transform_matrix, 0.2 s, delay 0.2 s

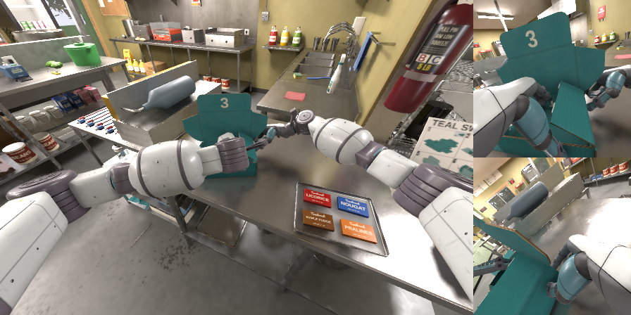R 830 -78 62, -53 71 -46, 85 48 -22, 17, tips 17 35 151, 22 89 155, 9 56 79. L 736 6 86, 37 -20 -90, -84 -49 -24, 113, tips 18 10 152, 30 -123 155, 6 -124 155. Base. Head 0 42. Camera 204 0 551, 74 0 -67, 0 -100 0
right matrix: -0.063 0.847 -0.528 0.830 0.509 0.482 0.713 -0.078 0.858 -0.224 -0.462 0.062; gripper: 0.017; thumb: 0.017 0.035 0.151; index: 0.022 0.089 0.155; middle: 0.009 0.056 0.079
left matrix: 0.393 -0.840 0.374 0.736 -0.849 -0.488 -0.205 0.006 0.354 -0.237 -0.905 0.086; gripper: 0.113; thumb: 0.018 0.010 0.152; index: 0.030 -0.123 0.155; middle: 0.006 -0.124 0.155
base: 0.000 0.000 0.000
head: 0.001 0.733

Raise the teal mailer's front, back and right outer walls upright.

right matrix: -0.061 0.833 -0.549 0.828 0.514 0.498 0.699 -0.075 0.856 -0.240 -0.458 0.060; gripper: 0.023; thumb: 0.022 0.028 0.153; index: 0.022 0.088 0.154; middle: 0.009 0.054 0.084
left matrix: 0.470 -0.679 0.564 0.728 -0.821 -0.571 -0.004 -0.004 0.325 -0.461 -0.826 0.100; gripper: 0.096; thumb: 0.031 -0.001 0.155
